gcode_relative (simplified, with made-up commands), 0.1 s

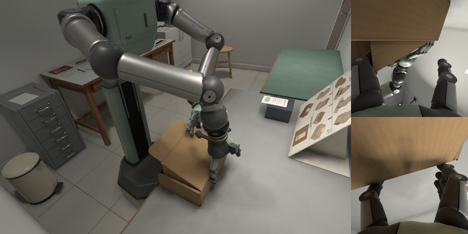R 691 -186 849, 10 18 -98, 1 98 18, 116, tips 0 -68 146, 23 66 147, 0 66 147, -23 67 147. L 587 -111 904, 74 -67 -9, 66 74 -7, 126, tips 0 75 145, 23 -51 145, 0 -71 147, -23 -85 142. Base. Camera 874 -616 1388, -55 61 -58, 78 62 -9

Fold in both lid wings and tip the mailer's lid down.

T1 G91 G1 X0.0 Y0.0 Z0.0 A0.0 B0.0 C0.0 S116.7
T2 G91 G1 X-5.9 Y-1.1 Z-2.4 A-0.7 B3.8 C-0.1 S126.1
